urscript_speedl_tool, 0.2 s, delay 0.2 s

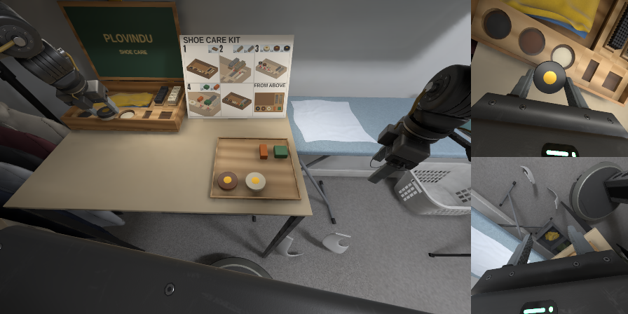R 362 357 247, 0 100 0, -56 0 -83, 70. L -460 371 498, -6 93 36, 98 0 19, 60. Base. Head 10 52. Camera 1379, 0 79 62, 100 0 0

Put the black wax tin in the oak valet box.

speedl(in_tool([0.000, 0.000, 0.000, 0.00, 0.00, 0.00]), a=5) # right
rq_move(92) # right
speedl(in_tool([0.148, -0.188, 0.071, 0.23, 0.05, -0.49]), a=5) # left
rq_move(135) # left
set_base([0.000, 0.000, 0.00])
set_head([0.00, 0.00])
